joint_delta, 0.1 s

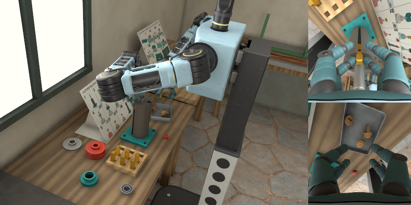R joints 77 65 -125 125 54 -57 -143, 295 -247 131, 0 0 -100, -81 -59 0, 44, tips 19 -30 131, 19 30 131, -19 30 131, -19 -30 131. L joints 71 32 -91 111 -104 79 50, 365 30 245, -8 -14 -99, 87 -50 0, 23, tips 19 20 131, 19 -20 131, -19 -15 130, -19 14 129. Torso joints 811. Base. Camera -81 1073 954, 26 -80 -53, -92 -37 11

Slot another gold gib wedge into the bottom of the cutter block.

R500500500500500500500501t500500500i500500500m500500500r500500500 L501499500499501501500499i500500500m500501500r500499500 B500500500
